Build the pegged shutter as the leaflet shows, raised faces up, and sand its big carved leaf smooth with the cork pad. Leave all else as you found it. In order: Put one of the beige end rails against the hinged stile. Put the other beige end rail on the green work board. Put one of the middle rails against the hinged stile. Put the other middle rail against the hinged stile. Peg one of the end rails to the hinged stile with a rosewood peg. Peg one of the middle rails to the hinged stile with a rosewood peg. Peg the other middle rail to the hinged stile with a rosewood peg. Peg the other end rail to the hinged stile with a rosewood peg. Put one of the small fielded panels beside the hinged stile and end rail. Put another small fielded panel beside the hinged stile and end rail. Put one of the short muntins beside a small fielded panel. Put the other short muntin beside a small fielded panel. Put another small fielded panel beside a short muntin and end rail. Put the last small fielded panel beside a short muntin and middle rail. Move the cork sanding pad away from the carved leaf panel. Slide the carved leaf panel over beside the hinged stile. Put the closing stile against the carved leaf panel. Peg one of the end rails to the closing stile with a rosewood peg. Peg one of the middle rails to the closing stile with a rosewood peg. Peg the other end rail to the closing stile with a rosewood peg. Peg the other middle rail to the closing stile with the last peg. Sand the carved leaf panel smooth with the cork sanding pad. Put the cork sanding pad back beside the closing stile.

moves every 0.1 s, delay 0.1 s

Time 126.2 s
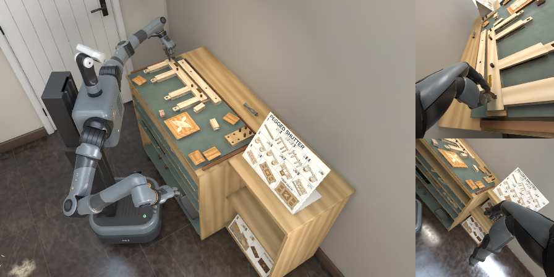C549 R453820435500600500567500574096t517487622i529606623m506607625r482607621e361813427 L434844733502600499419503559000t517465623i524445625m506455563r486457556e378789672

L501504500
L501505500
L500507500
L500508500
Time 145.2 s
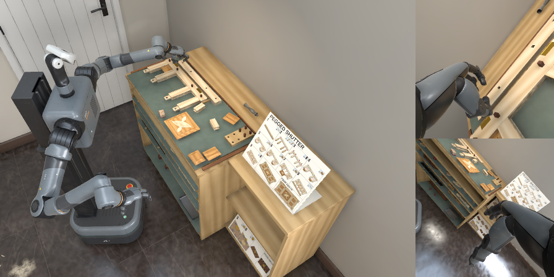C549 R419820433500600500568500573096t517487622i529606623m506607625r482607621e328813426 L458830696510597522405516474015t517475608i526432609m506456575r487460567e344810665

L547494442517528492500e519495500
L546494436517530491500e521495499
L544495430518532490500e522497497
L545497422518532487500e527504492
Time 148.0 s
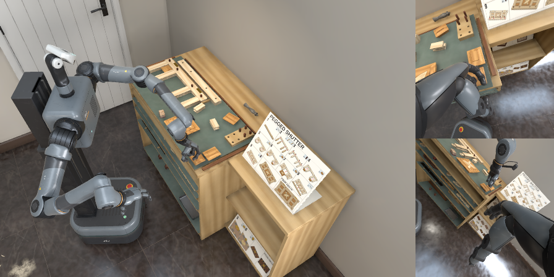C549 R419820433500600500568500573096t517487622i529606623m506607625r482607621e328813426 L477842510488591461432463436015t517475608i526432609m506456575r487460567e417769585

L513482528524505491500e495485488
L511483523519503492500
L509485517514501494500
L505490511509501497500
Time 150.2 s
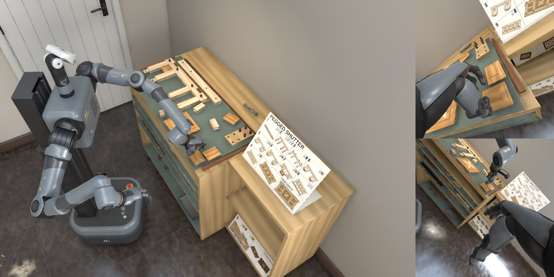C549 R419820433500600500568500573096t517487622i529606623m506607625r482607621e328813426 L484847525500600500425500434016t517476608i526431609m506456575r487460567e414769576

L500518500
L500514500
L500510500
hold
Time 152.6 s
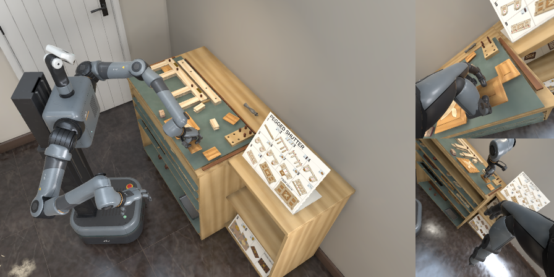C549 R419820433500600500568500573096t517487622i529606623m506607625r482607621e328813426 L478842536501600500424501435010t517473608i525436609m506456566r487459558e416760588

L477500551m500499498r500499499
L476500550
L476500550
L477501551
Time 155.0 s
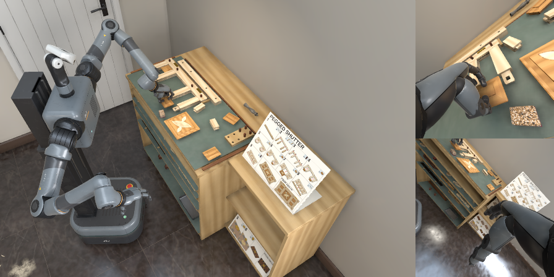C549 R419820433500600500568500573096t517487622i529606623m506607625r482607621e328813426 L436848626500600500425500434011t517473608i525436610m506455564r487458557e366750664

hold
hold
L507508504499500500500
L512515508498500499500
L509516506
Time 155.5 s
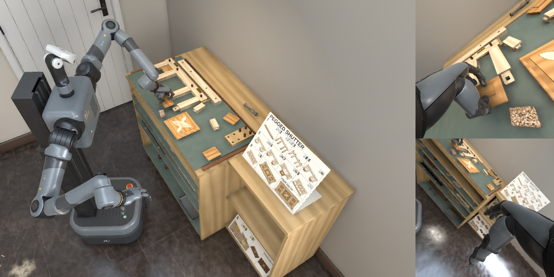C549 R419820433500600500568500573096t517487622i529606623m506607625r482607621e328813426 L437849627500600500425500434011t517473608i525436610m506455564r487458557e367751664

L503512502
L500508500
L500506500
L504503502
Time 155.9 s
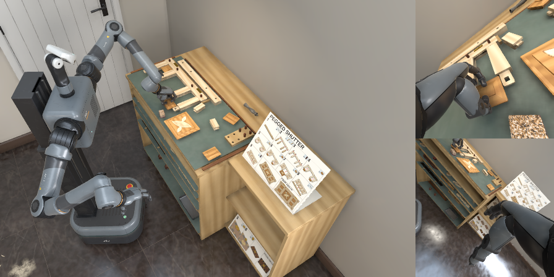C549 R419820433500600500568500573096t517487622i529606623m506607625r482607621e328813426 L439855628501600499425500434011t517473608i525436610m506455564r487458557e371752663

L510501506
L519500512
L527500516
L532500518
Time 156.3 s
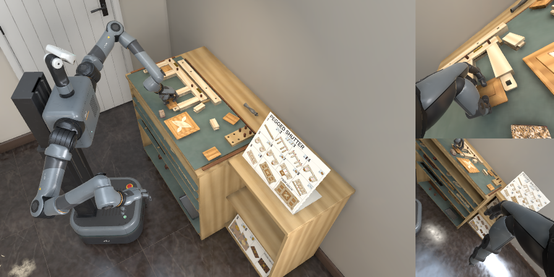C549 R419820433500600500568500573096t517487622i529606623m506607625r482607621e328813426 L444856631501600499425500434011t517473608i525436609m506455564r487458557e372752662

L532501519
L531501519
L531501519e515501492
L532501520
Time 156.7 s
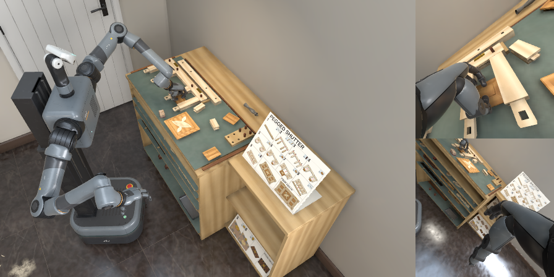C549 R419820433500600500568500573096t517487622i529606623m506607625r482607621e328813426 L457856639501600498425500434011t517473608i525436609m506455564r487458557e377754660

L531501519
L524501515
L516501510
L507501505
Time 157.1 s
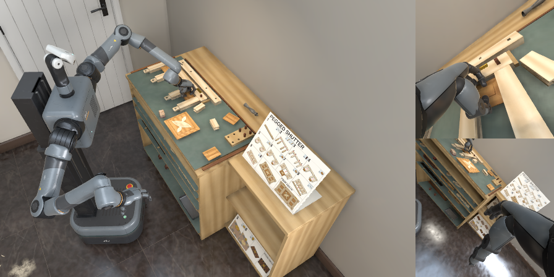C549 R419820433500600500568500573096t517487622i529606623m506607625r482607621e328813426 L470856646501600498425499434011t517473608i525437609m506455564r487458557e383755657

hold
L501502501
hold
hold
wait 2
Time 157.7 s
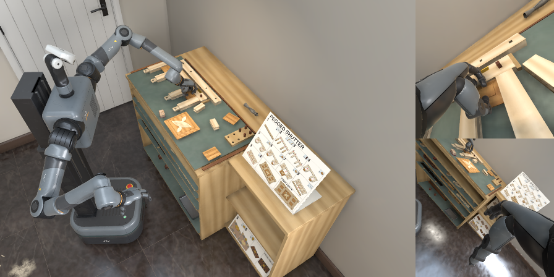C549 R419820433500600500568500573096t517487622i529606623m506607625r482607621e328813426 L471856647502600499425500434011t517474608i525437609m506455564r487458557e384756657

L501501501t500497499i500503499
L501500501t500499500i500499500
L501499501t500501500
L500496501t500502500i500498500
L499485500t500503500i500497500
L499473499i500495500m500500502r500501501
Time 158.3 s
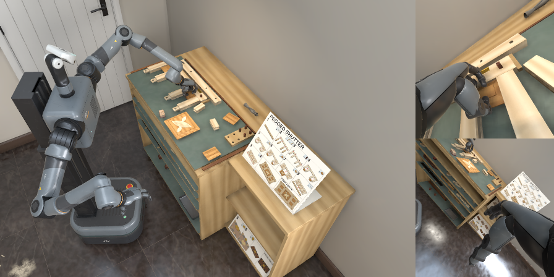C549 R419820433500600500568500573096t517487622i529606623m506607625r482607621e328813426 L472855648501600499425500434012t516475608i525436609m506455564r487458557e384755657

L499469499t500500499m500501505r500501505
L499473499t501499499i500498500m500500506r500501505
L500484500m500500506r500501506
Lm500500506r500501505
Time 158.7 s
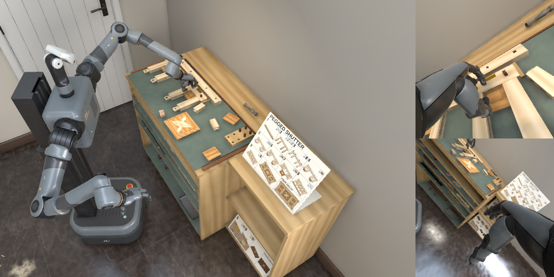C549 R419820433500600500568500573096t517487622i529606623m506607625r482607621e328813426 L471843648501600499425500434016t517476608i526432609m506456568r487459561e379752659

hold
Lr500500502
L501500497t500503500i500497500m500500501
L509500485500501500500t500504500i500496500r500500501
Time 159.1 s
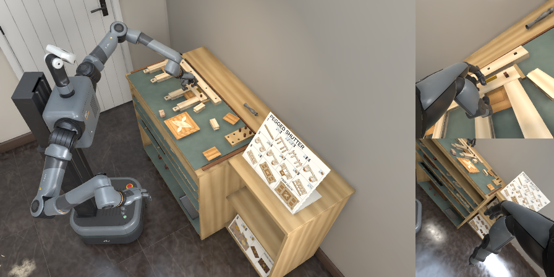C549 R419820433500600500568500573096t517487622i529606623m506607625r482607621e328813426 L472842648501600499425500434015t517475608i526432609m506456574r487460566e378751659

L518500471500503500500
L525500460500504500500e530499479
L527500454501505500500e533499474
L528499453501505500500
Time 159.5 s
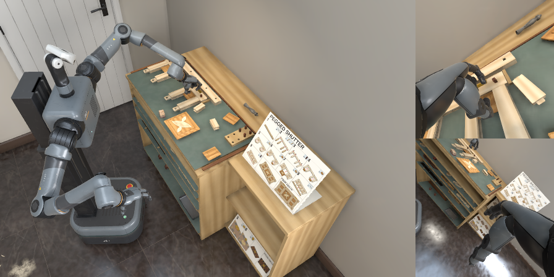C549 R419820433500600500568500573096t517487622i529606623m506607625r482607621e328813426 L478842637501600498422500437021t517479608i526428609m506456575r487460567e386751654

L527500454500504500500
L527500453500504500500
L527500454500505500500
L528500452500505500500
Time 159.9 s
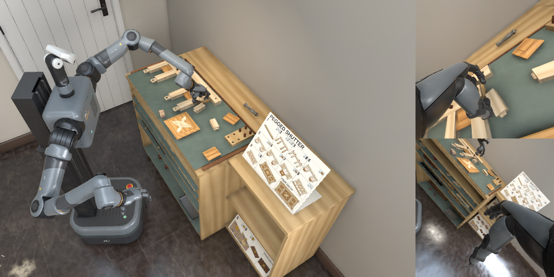C549 R419820433500600500568500573096t517487622i529606623m506607625r482607621e328813426 L490842617500600499418500442021t517479608i526428609m506456575r487460567e400754642

L528499452501505500500
L528499453501505499500
L526501457500505499500
L519508467
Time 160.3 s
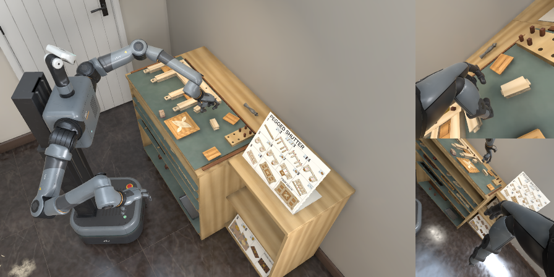C549 R419820433500600500568500573096t517487622i529606623m506607625r482607621e328813426 L504842594499600500414500449021t517479608i526428609m506456575r487460567e413761623

L512514480500502499500
L506511491
hold
hold
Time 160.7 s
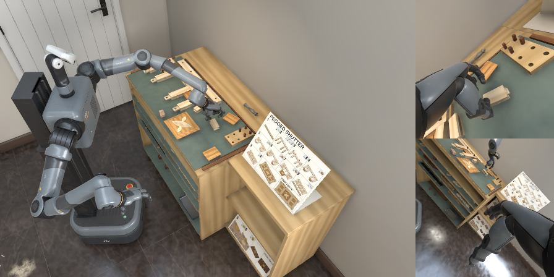C549 R419820433500600500568500573096t517487622i529606623m506607625r482607621e328813426 L509846586500600500413500452021t517479608i526428609m506456575r487460567e415766616

hold
hold
hold
hold
L500507501
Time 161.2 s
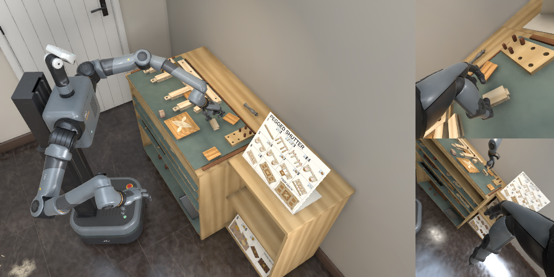C549 R419820433500600500568500573096t517487622i529606623m506607625r482607621e328813426 L509846586500600500413500452021t517479608i526428609m506456575r487460567e415765617

L500515501
L499519500
L500517500
L500514500
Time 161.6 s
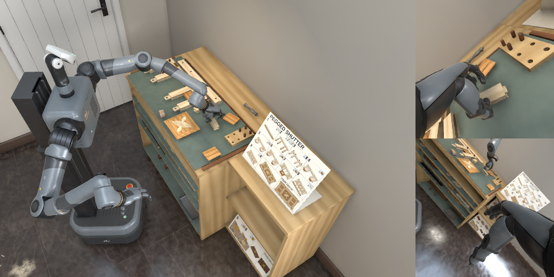C549 R419820433500600500568500573096t517487622i529606623m506607625r482607621e328813426 L509851586500600500413500452021t517479608i526428609m506456575r487460567e416768616

L500510500
L500505501500500500500
hold
hold
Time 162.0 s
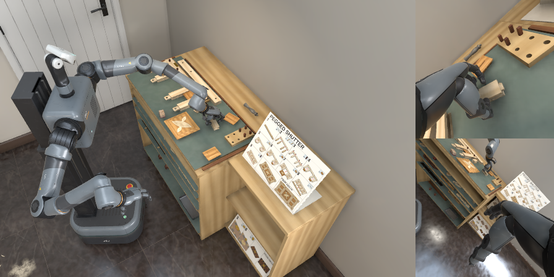C549 R419820433500600500568500573096t517487622i529606623m506607625r482607621e328813426 L509856586500600500412500452021t517479608i526428609m506456575r487460567e416771615

hold
Lt500495500i499505500
hold
Li500505500
Lt500502500i500501500
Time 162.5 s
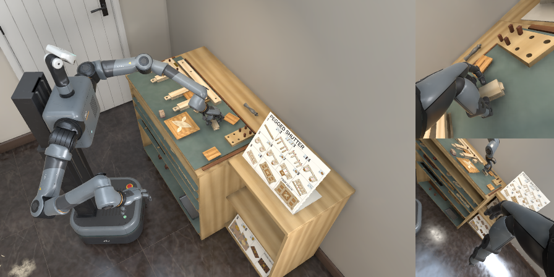C549 R419820433500600500568500573096t517487622i529606623m506607625r482607621e328813426 L509856586500600500412500452016t517476608i526431609m506456575r487460567e416771615

Lt501500499i500503498m500500499r500500499
Lt501498499i500504498m500500497r500500497
hold
Lt500496499i500504499m500500497r500500497
L500496500t500496499i499505499m500500497r500500497
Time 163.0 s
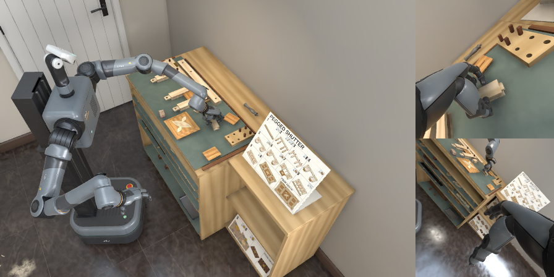C549 R419820433500600500568500573096t517487622i529606623m506607625r482607621e328813426 L509856586500600500412500452016t517477608i526432609m506456572r487460564e416771615

L500489500t500495498i499506498m500500497r500500497
L498477501t501494498i500507497m500500497r500500497
L492465504
L481467510500499500500i499508497m500500497r500499497e490469521
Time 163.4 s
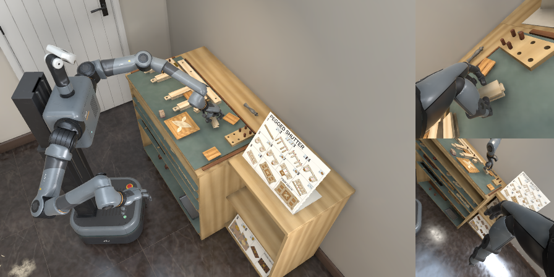C549 R419820433500600500568500573096t517487622i529606623m506607625r482607621e328813426 L508849586500600500412500452015t517476608i526432609m506456568r487460560e415768616

L467482519500497500500e485470529
L458495524500497501500m500500497r500499498e481474533
L455499526500497501500
L454500526500497501500
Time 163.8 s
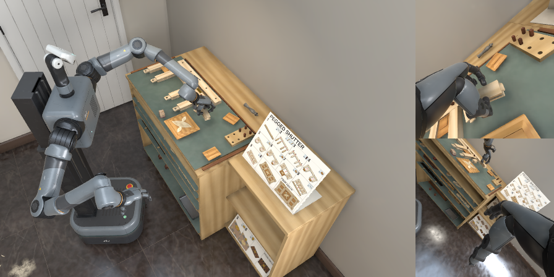C549 R419820433500600500568500573096t517487622i529606623m506607625r482607621e328813426 L494842594501600500414500449015t517476608i526433609m506456565r487459558e409755628

L454501526500496501500m500499499r500499499
L454501526500496501500
L455501526500497501500
L455501526500497501500
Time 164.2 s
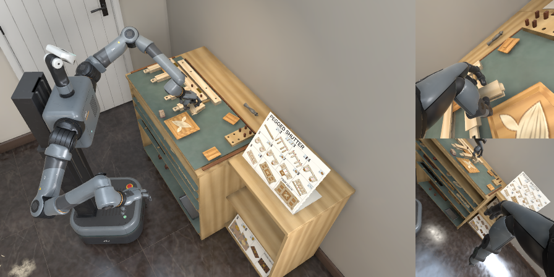C549 R419820433500600500568500573096t517487622i529606623m506607625r482607621e328813426 L474842605501600500417500444016t517476608i526433609m506455564r487458557e398748642

L454500526500497501500
L454500526501496501500e465494525
L454501526501496501500e462497525
L454501526500497501500e458501524
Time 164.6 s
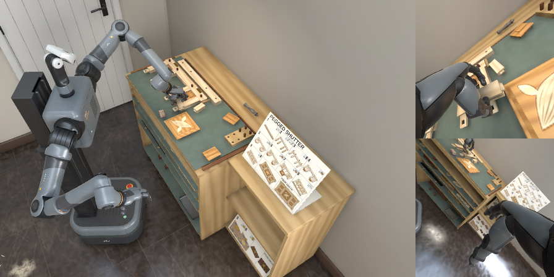C549 R419820433500600500568500573096t517487622i529606623m506607625r482607621e328813426 L455842616501600500420500440016t517476608i526433609m506455564r486458557e383745654

L455501526500497501500e452510527
L463508521500497501500e461515521
L478518513
L491520505
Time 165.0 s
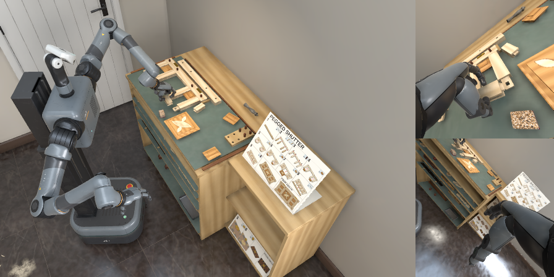C549 R419820434500600500568500573096t517487622i529606623m506607625r482607621e328813426 L437844626500600500422500437016t517476608i526433609m506455564r486458557e365749664

hold
L501502500
hold
hold
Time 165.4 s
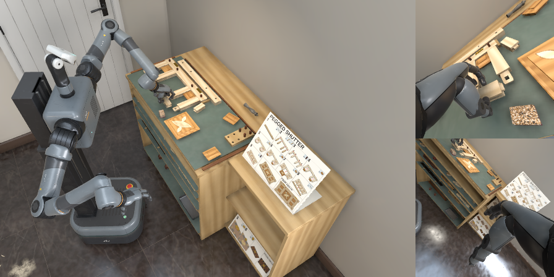C549 R419820433500600500568500573096t517487622i529606623m506607625r482607621e328813426 L436848626500600500422500437016t517476608i526433609m506455564r486458557e365750664

hold
hold
hold
hold
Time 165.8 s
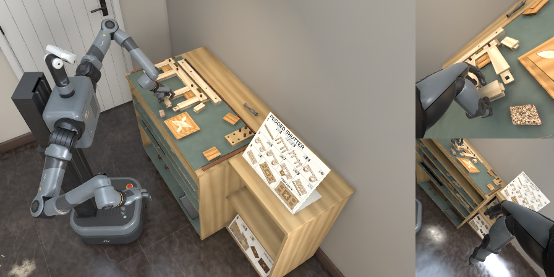C549 R419820433500600500568500573096t517487622i529606623m506607625r482607621e328813426 L436848626500600500422500437016t517476608i526433609m506455564r486458557e365750664

hold
L499508503498499498500
L499515504496498497500
L499516503
L499514501498500499500
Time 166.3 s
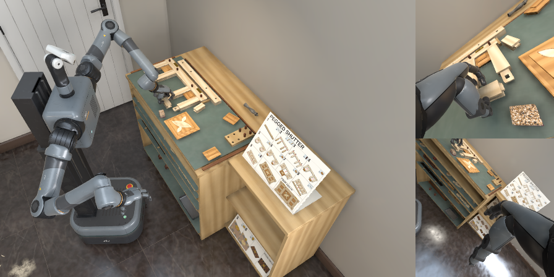C549 R419820433500600500568500573096t517487622i529606623m506607625r482607621e328813426 L436851627502600497423500436016t517476608i526433609m506455564r486458557e365751665

L500509500
L501505501500499500500
L507502504501497500500
L513502508500495500500
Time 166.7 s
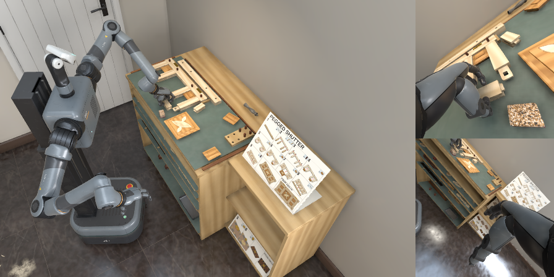C549 R419820433500600500568500573096t517487622i529606623m506607625r482607621e328813426 L436856627503600495424499435016t517476608i526433609m506455564r486458557e367752664

L514502509500495500500
L512502508500495500500
L507502505
hold
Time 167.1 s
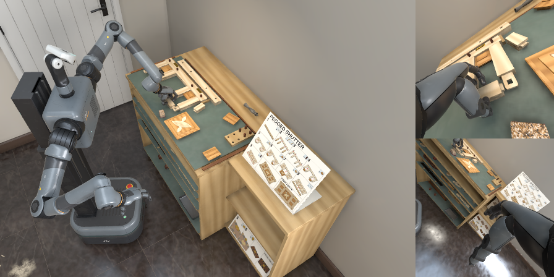C549 R419820433500600500568500573096t517487622i529606623m506607625r482607621e328813426 L441856630503600496428499430016t517476608i526433609m506455564r486458557e371752663

hold
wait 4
L503502502500499501500
L505503503
L505503502
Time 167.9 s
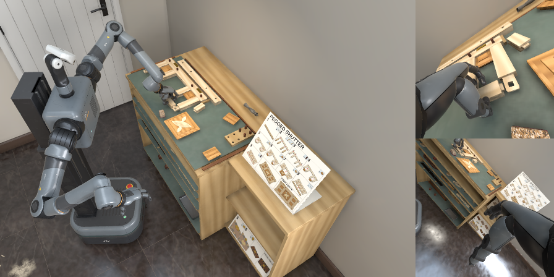C549 R419820433500600500568500573096t517487622i529606623m506607625r482607621e328813426 L442856631503600496429499429016t517476608i526433609m506455564r486458557e371752663

L503503501
L504503501500502500500
L505503503
L506503505500503501500
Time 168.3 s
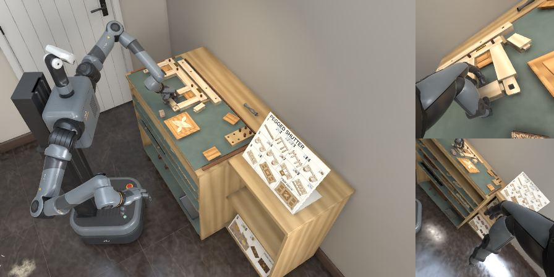C549 R419820433500600500568500573096t517487622i529606623m506607625r482607621e328813426 L444856631503600496429499430016t517476608i526433609m506455564r486458557e372752662

L507503506500503501500
hold
hold
L501503502500500500500
